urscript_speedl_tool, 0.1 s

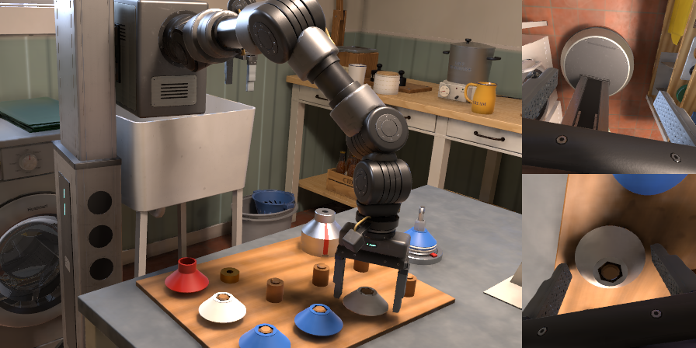R 211 500 908, 0 100 0, -93 0 37, 91. L -47 274 1686, 0 100 0, 53 0 -85, 110. Base. Camera 536, 2 30 95, 100 -6 0

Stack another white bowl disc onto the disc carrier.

speedl(in_tool([0.000, 0.000, 0.000, 0.00, 0.00, 0.00]), a=5) # right
rq_move(44) # right
speedl(in_tool([0.000, 0.000, 0.000, 0.00, 0.00, 0.00]), a=5) # left
rq_move(0) # left
set_base([0.000, 0.000, 0.00])
